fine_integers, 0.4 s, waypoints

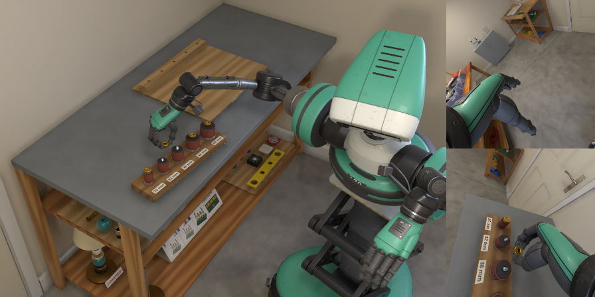R 410 -568 122, 0 -1 -100, 95 -31 0, 17, tips 15 29 124, 24 62 125, 6 62 125, -10 43 56, -22 42 51. L 441 250 308, 0 0 -100, -100 0 0, 96, tips 15 12 123, 21 -106 124, 4 -106 125, -13 -107 122, -28 -104 102. Base. Camera 1228 555 1337, -52 -54 -67, -72 69 1
41039,-56828,12207,25388,18395,-129,1723,1485,2942,12416,2375,6156,12489,584,6175,12525,-994,4261,5582,-2168,4157,5073,44063,24956,30810,22214,-22211,-6,9600,1511,1203,12308,2107,-10568,12423,400,-10621,12530,-1251,-10690,12154,-2812,-10439,10221,0,0,0

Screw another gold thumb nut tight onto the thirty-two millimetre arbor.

44190,-54493,11261,24968,18977,-113,253,1388,4190,12066,2323,5754,12339,572,5284,12134,-1005,4283,5556,-2127,4159,5070,44077,24971,30817,22210,-22210,0,9600,1511,1203,12308,2107,-10568,12423,400,-10621,12529,-1251,-10690,12154,-2811,-10439,10221,-5,-4,-2
